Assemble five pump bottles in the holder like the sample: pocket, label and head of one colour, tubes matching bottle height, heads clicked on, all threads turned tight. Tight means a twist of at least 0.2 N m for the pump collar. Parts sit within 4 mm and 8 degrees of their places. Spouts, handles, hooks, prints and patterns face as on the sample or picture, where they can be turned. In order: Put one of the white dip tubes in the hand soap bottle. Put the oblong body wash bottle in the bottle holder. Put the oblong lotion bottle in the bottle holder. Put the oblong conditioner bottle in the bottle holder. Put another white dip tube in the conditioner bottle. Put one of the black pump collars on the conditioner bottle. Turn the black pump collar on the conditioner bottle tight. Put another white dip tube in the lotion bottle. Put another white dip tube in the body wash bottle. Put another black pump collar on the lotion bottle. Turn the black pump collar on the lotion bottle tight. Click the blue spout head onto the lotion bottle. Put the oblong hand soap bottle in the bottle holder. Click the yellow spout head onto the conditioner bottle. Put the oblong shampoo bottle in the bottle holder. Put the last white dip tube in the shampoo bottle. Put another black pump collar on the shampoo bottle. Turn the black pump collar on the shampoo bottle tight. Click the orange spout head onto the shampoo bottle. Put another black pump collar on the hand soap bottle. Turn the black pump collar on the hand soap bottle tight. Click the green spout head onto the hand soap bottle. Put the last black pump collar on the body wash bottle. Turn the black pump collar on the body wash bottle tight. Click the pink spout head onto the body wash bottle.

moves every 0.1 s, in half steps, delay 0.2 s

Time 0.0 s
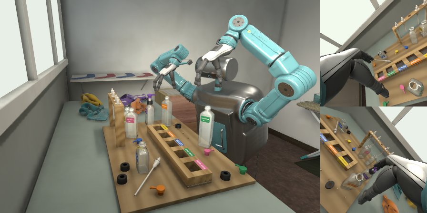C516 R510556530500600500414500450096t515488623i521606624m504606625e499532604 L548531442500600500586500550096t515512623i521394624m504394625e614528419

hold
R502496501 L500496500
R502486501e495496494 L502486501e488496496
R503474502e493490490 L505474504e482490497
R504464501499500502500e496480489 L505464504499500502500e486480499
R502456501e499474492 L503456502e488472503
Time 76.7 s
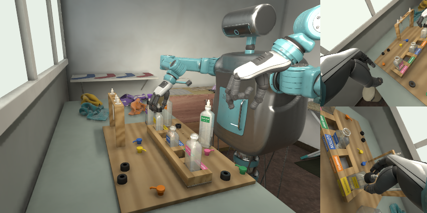C516 R500573489485598515430500429045t515517625i524577626m507576625e513524572 L554535374499598521600500503025t515481624i515426625m507456574e641522353

R497502501489488488500
R497502501485480482500
R498502499485480482500
R498500499486484485500
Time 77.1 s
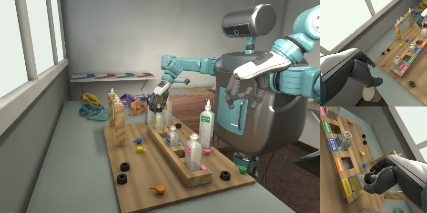C516 R500573488490599509435500424045t515517625i524577626m507576625e514525575 L554535374499598521600500503025t515481624i515426625m507456574e641522353

R498500499491472489500
R498500499498448495500
R498500499500428500500
R500500500500414500500
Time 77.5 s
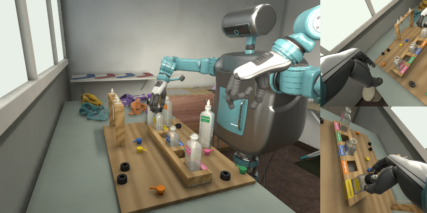C516 R500574488500600500450500413045t515517625i524577626m507576625e518526581 L554535374499598521600500503025t515481624i515426625m507456574e641522353

R500500500500408500500e486504480
R500500500500402500500
R500500500500396500500
R501500498500390500500
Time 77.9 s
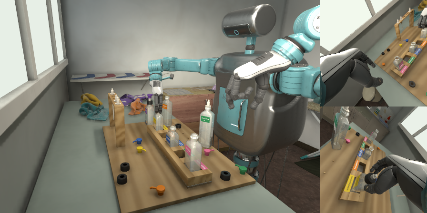C516 R500574488500600501509501400045t515517625i524577626m507576625e517527580 L554535374499598521600500503025t515481624i515426625m507456574e641522353

R501500498500388500500e463508413
R501500498500388500500
R502500501500390500500
R502502501502400501500e480496412
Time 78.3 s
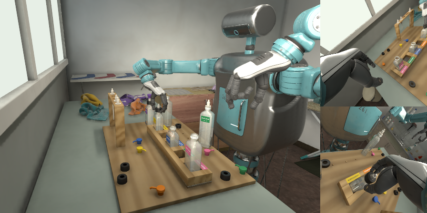C516 R499574488500600500577500436045t515517625i524577626m507576625e510530566 L554535374499598521600500503025t515481624i515426625m507456574e641523353

R500500500501418503500
R500500500501452503500
hold
hold
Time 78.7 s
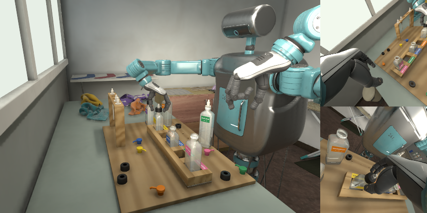C516 R500574488500600500600500496045t515517625i524577626m507576625e505530549 L554535374499598521600500503025t515481624i515426625m507456574e641523353

hold
R498500499500500500500
hold
R500500500
Rt500507500i500494500m500495500
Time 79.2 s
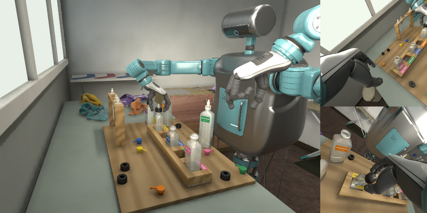C516 R500574488500600500600500499045t515517625i524577626m507576625e505530547 L554535374499598521600500503025t515481624i515426625m507456574e641523353

R500500500500502500500
R500500500500506500500i500494500m500495500
R500500500500508500500t500505500i500493500m500495500
R500500500500510500500t500504500i500494500m500495500
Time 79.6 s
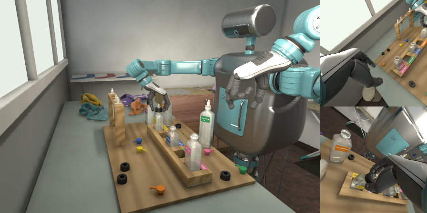C516 R500574488500600500600500498035t515523625i524572626m507572625e505530547 L554535374499598521600500503025t515481624i515426625m507456574e641523353

R500500500500512500500t500504500i500493500m500495500
R500500500500528500500t500499500i499499500m500495500
R500502500500554500500t500505499i499496499m500498499e509498548
R499502502500580500500t501514497i499493498m500496498
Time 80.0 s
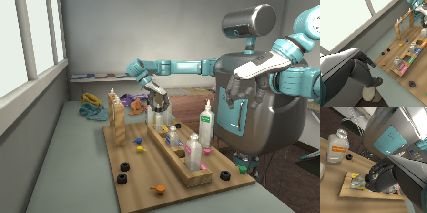C516 R500574488500600500599500490028t515524625i525567626m507568626e505530548 L554535374499598521600500503025t515481624i515426625m507456574e641523353

R499502502500598500500t502522494i499490497m499493497
R499502502500610500500t503522494i498489497m499492497e532498598
R498500499498614499500t503522494i498488497m499491497
R498500499498610499500t503521494
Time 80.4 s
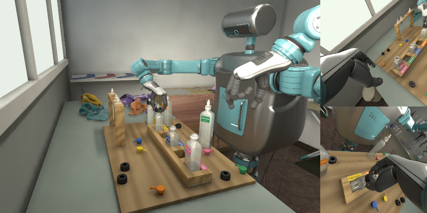C516 R500574488499600501576501435026t514526624i525566626m506567625e508530561 L554535374499598521600500503025t515481624i515426625m507456574e641522353

R500500500498604499500e536480566
R500502500498598499500i498488496
R500502500498594499500
R502502501500592500500
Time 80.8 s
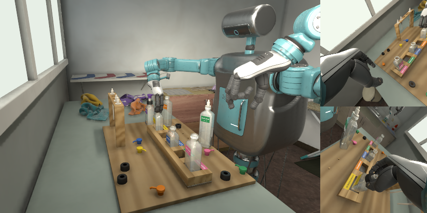C516 R499574488499600501508501400025t514526624i525566626m506566625e516527578 L554535374499598521600500503025t515481624i515426625m507456574e641523353

R500502500500594500500
R498500499498598499500
R498500499498602499500
R498502499500608500500
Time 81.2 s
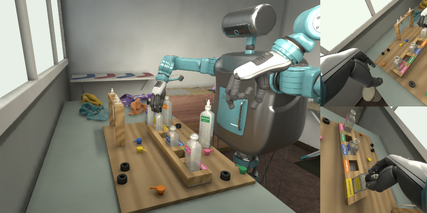C516 R500574488500600501445501417025t514526624i525566626m506566625e518525582 L554535374499598521600500503025t515481624i515426625m507456574e641522353

R498502499500614500500
R498502499499616502500t505521494e455498391
R498502499500614500500e465476382
R500502500502614501500e477442384
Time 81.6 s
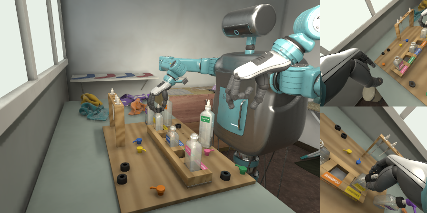C516 R500574488501600500402501480025t514526624i525566626m506566625e511525569 L554535374499598521600500503025t515481624i515426625m507456574e641522353

R500502500503614499500e493422387
R500502500503614499500e506416398
R500502500502610501500e513424414
R500502500502596501500e521432427
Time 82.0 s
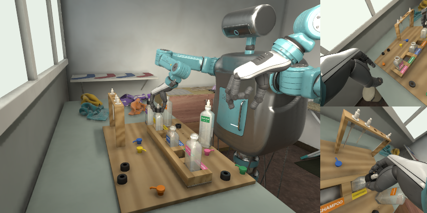C516 R500574488500600500418501557025t515526625i525566626m506566625e506516546 L554535374499598521600500503025t515481624i515426625m507456574e641523353

R500500500500572500500e520448450
R498500499500536500500
R498500499500510500500
hold
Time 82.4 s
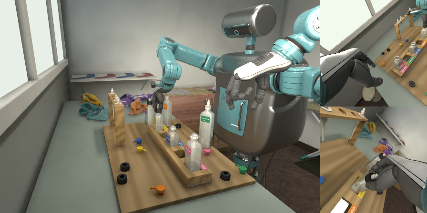C516 R500574488500600500465500594025t515526625i525566626m506566625e509502531 L554535374499598521600500503025t515481624i515426625m507456574e641522353

hold
hold
hold
R500500500500498500500t502512497i499493498m500495498e504492495
R499500497500496500500t500501500i500499500m500499500e506486494
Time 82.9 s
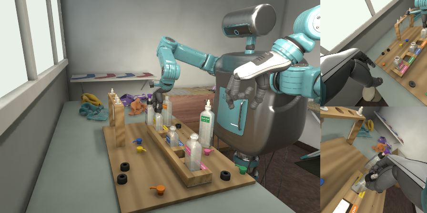C516 R500574488500600500466500594025t515526625i525566626m506566625e510501530 L554535374499598521600500503025t515481624i515426625m507456574e641522353

R499500497500488500500t500499500i500501500m500501500e510476495
R500500500500476500500t500499500i500502500m500502500
R500500500500454500500t500499500i500502500m500502500
R500500500500432500500t500498500i500502500m500503500
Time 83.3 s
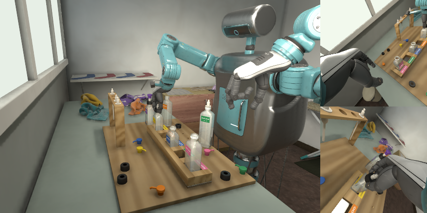C516 R500574488500600500460500592029t515524625i525567626m506567625e511498530 L554535374499598521600500503025t515481624i515426625m507456574e641523353

R500500500500410500500t500493500i500507500m500508500
R500500500500396500500t500494500i499506500
R500500500500388500500t500497500m500504500
R500500500500388500500
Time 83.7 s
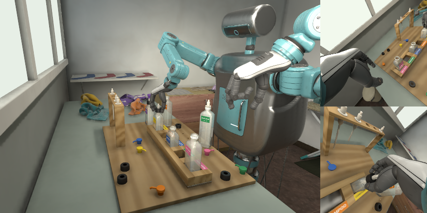C516 R500574488500600500419500559037t515520625i525572626m506573625e512496536 L554535374499598521600500503025t515481624i515426625m507456574e641523353

R500500500498388499500e517510616
R500500500500388500500m501500500
R501500503500388500500
R499500502500392500500e533520594
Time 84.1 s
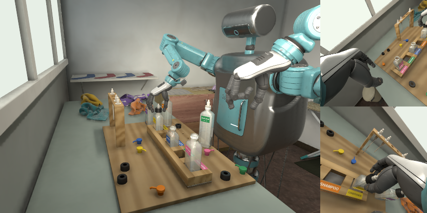C516 R500574488500600500402500481042t515519625i524575626m506575625e513496556 L554535374499598521600500503025t515481624i515426625m507456574e641523353

R497500501498408499500
R498498499498424499500
R498500499500432500500
R496500499500434500500e500520513
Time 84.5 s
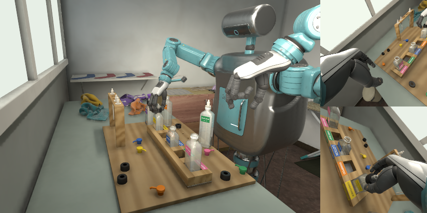C516 R500574488500600500439500421042t515519625i524575626m507575625e519500575 L554535374499598521600500503025t515481624i515426625m507456574e641522353

R496500499500434500500e490552516
R497500501500432500500e484568509
R499500502500428500500e481570500 Le498500499
R502500501500416500500e475564481
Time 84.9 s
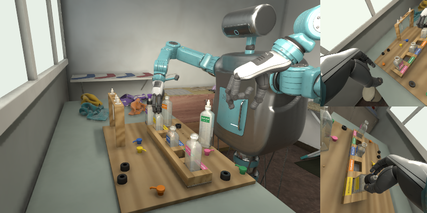C516 R500574488500600500481500402042t515519625i524575626m507575625e520505579 L554535374499598521600500503025t515481624i515426625m507456574e641522353

R502502501500404500500
R501500498500394500500
R501500498500388500500
R501500498500386500500e463514407
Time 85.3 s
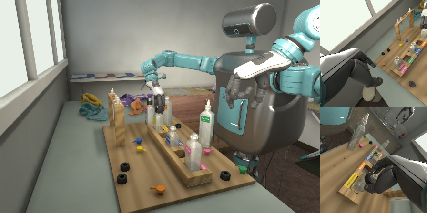C516 R500574488500600500542500409042t515519625i524575626m507575625e515518575 L554535374499598521600500503025t515481624i515426625m507456574e641522353

R500500500499386502500
R500500500499398502500e477498407
R500500500502414501500e487488421
R500500500502448501500
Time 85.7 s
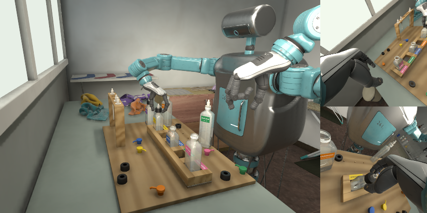C516 R500574488500600499595499468042t515519625i524575626m507575625e507522557 L554535374499598521600500503025t515481624i515426625m507456574e641523353

R500500500501480503500
R497500501501496503500
hold
hold
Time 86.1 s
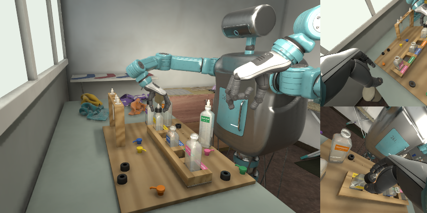C516 R500574488500600500600500499042t515519625i524575626m507575625e505521547 L554535374499598521600500503025t515481624i515426625m507456574e641523353

R500500500500502500500t500506499i500493499m500495500
R500500500500504500500
R500500500500506500500t500506500m500495500
R500500500500508500500i500495500m500495500
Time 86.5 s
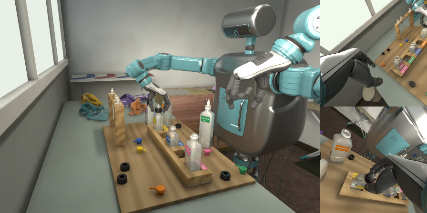C516 R500574488500600500600500499037t515521624i524572625m507573625e505521546 L554535374499598521600500503025t515481624i515426625m507456574e641523353

R500500500500512500500t500498500i500501500m500495500
R500500500500520500500m500495500
R500500500500542500500m500495500e507494536
R500500500500566500500t500504500i500498500m500499500
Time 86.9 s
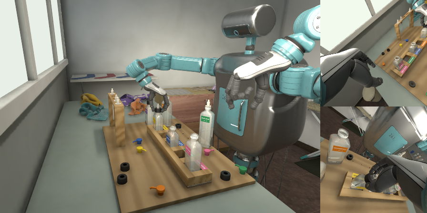C516 R500574488500600500600500491030t515523625i524569625m507567625e506521548 L554535374499598521600500503025t515481624i515426625m507456574e641523353

R499500502499588502500t501512498i499494499m499497498
R499502502500604500500t501519496i499491498m499494497e527492592
R499502502498610499500t502520495i499490498m499492497
R500500500498610499500i499489497e539480583
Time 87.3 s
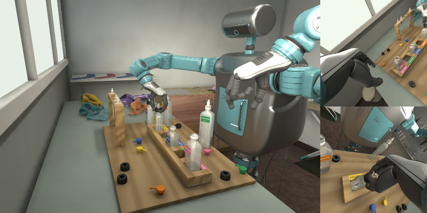C516 R499574488499600501582501443026t515525624i524568625m506564625e508520559 L554535374499598521600500503025t515481624i515426625m507456574e641522353

R500500500498602499500
R500500500500596500500i498488497m500493497e534458548 Le502500501
R500500500500588500500t503518495
R503500499500580500500
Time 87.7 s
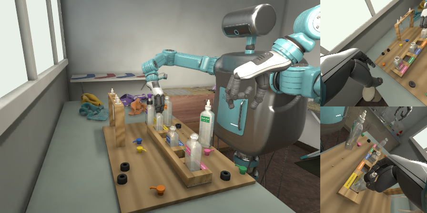C516 R499575488500600501520501402024t514527624i525568625m506563625e515516576 L554535374499598521600500503025t515481624i515426625m507456574e641522353

R503502499498576499500e511486512
R502502501498578499500e500516506
R500502500500584500500e487538495 Le500500500
R498502499500592500500
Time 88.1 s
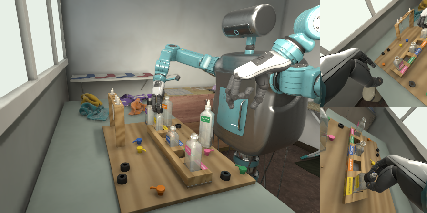C516 R500574488500600501464501407024t514527624i524568625m506563624e519509580 L554535374499598521600500503025t515481624i515426625m507456574e641522353

R496502499499600502500
R498502499499608502500t505518495m500494498
R498502499500614500500
R498502499500614500500e464480379
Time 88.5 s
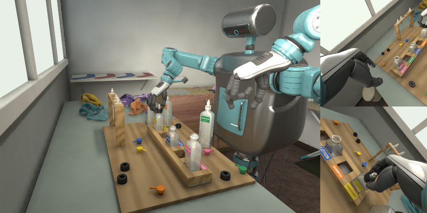C516 R500575488500600500414500450024t514527624i524568625m506563624e515513575 L554535374499598521600500503025t515481624i515426625m507456574e641522353

R498502499502614501500
R500502500502614501500e486468383
R502504501503614499500e503442387 Le504496501
R499504502504612499500e515438397
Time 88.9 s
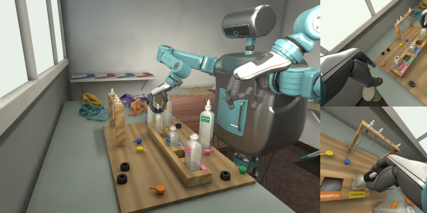C516 R499575488500600499404500528024t515527624i524568625m506562624e508511554 L554535374499598521600500503025t515481624i515426625m507456574e640523353

R500502500503600499500e518454417
R501502498503582499500e515472438
R500502500502550501500
R500502500500520500500
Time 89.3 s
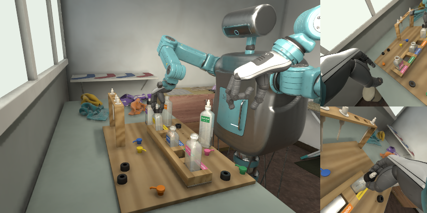C516 R500575488500600499448500585024t515527624i524568625m506562624e510500534 L554535374499598521600500503025t515481624i515426625m507456574e641522353

R500502500501504498500
hold
hold
R501500498500498500500t501509498i499494499m500497499
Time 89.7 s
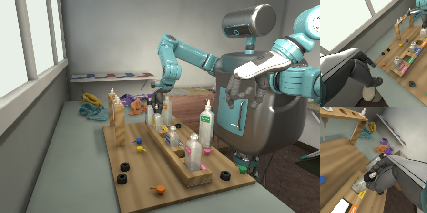C516 R499575488500600500461500592024t515527624i524568625m506563624e511498530 L554535374499598521600500503025t515481624i515426625m507456574e641522353

R501500498500496500500t500499500i500499500m500499500
R499500497500488500500i500501500m500501500
R499502497500476500500t500499500i500502500m500502500
R500502500500456500500t500499500i500502500m500503500e505484517
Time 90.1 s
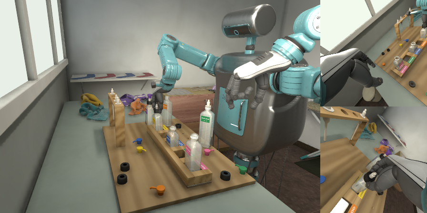C516 R500575488500600500459500591026t515525624i524569626m506563625e511498530 L554535374499598521600500503025t515481624i515426625m507456574e641522353

R500500500500434500500t500498500i500503500m500503500
R498500499500414500500t500493500i500507499m500511500
R498500499500400500500t500494500i500505500m500512501
R500500500500392500500t500496500m500511501e507492585
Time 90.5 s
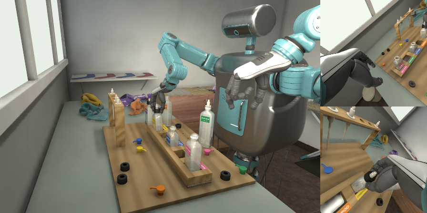C516 R500575488500600500429500570030t515524624i524572626m506566624e512496533 L554535374499598521600500503025t515481624i515426625m507456574e641523353

R502500501500392500500i499499500m500503500
R501500503500392500500m500499500e518504608
R499500502500392500500
R500500500500392500500e523542618
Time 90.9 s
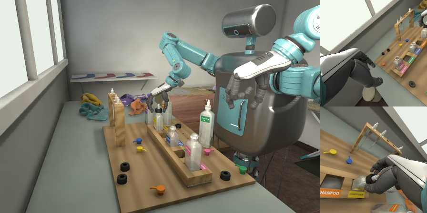C516 R500575488500600500400500501043t515519624i524576625m506577625e513495550 L554535374499598521600500503025t515481624i515426625m507456574e641523353

R498500499498394499500
R497500501498406499500
R497500501500420500500
R498500499500428500500
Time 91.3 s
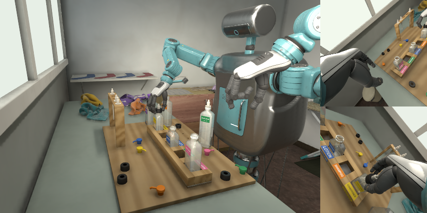C516 R500575488500600500428500431042t515519624i523575625m506575625e517501572 L554535374499598521600500503025t515481624i515426625m507456574e641522353

R496498499500430500500e501522515
R496498499500432500500e492546512
R497500501500430500500e485566507
R500502500500420500500e479574495 Le498500499
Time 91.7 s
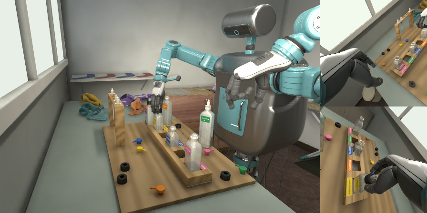C516 R499575488500600500472500404042t515519624i523575625m506575625e520504578 L554535374499598521600500503025t515481624i515426625m507456574e641522353

R502502501500410500500
R502500501500408500500
R501500498500414500500
R501500498498440499500
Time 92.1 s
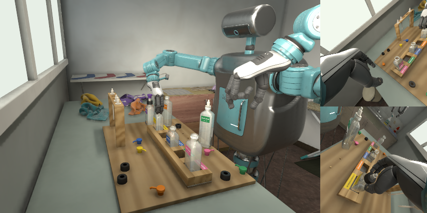C516 R499575488500600501529501404042t515519624i523575625m506575625e516517577 L554535374499598521600500503025t515481624i515426625m507456574e641523353

R501500498498472499500
hold
hold
hold
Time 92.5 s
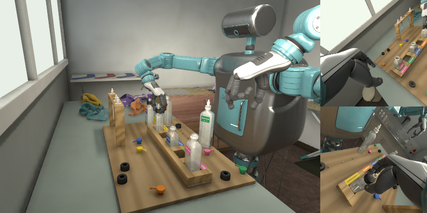C516 R500575488501600499561499421042t515519624i523575625m506575625e511521569 L554535374499598521600500503025t515481624i515426625m507456574e641523353

R500500500502502501500t500503500i500497500m500497500
R499500502502504501500t500505500i500496500m500495500
R500500500500506500500i500496500
R500500500500508500500t500504500i500496500m500495500
R500500500500510500500t500504500i500496500m500495500
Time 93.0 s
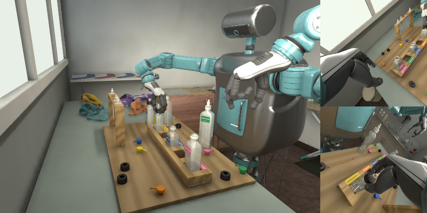C516 R500575488500600500560500420037t515521624i523573625m506573625e511521569 L554535374499598521600500503025t515481624i515426625m507456574e641523353

R500500500499518502500t500504500i500496500m500495500
R500500500499536502500t500499500i500501500m500495500e514486526
R499500502500556500500i500501500m500495500
R499502502500574500500t501501500i500499500m501500500
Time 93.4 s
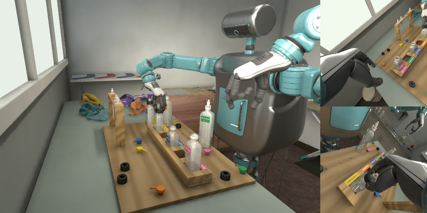C516 R499575488500600500553500415029t515524624i524569625m506567625e512520571 L554535374499598521600500503025t515481624i515426625m507456574e641523353

R499502502500584500500t502514497i500494499m500497498
R500500500500584500500t503525493i499489497m500493496e521468526
R502500501498580499500t503531489i498485496m499487494
R503500499498576499500e506492508
